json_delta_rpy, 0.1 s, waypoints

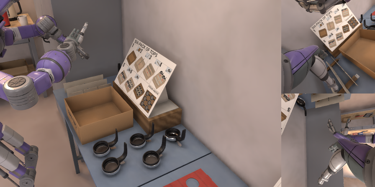R 508 22 484, 54 64 55, -31 75 -58, 96, tips 15 -12 123, 21 106 124, 4 106 125, -13 107 122. L 429 131 289, 0 0 -100, -100 0 0, 96, tips 15 12 123, 21 -106 124, 4 -106 125, -13 -107 122. Base. Camera 479 -1204 859, 22 82 -54, 97 -26 0

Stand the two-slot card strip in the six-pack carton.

{"right": {"position": {"x": 30.9, "y": -9.5, "z": -8.3}, "rotation": {"roll": 5.8, "pitch": 17.4, "yaw": -5.6}, "thumb": {"thumb_x": -0.1, "thumb_y": 0.1, "thumb_z": 0.0}, "ring": {"ring_x": 0.0, "ring_y": -0.1, "ring_z": 0.0}}, "left": {"position": {"x": -0.1, "y": -0.1, "z": 1.0}, "rotation": {"roll": 0.0, "pitch": -0.1, "yaw": 0.0}}}
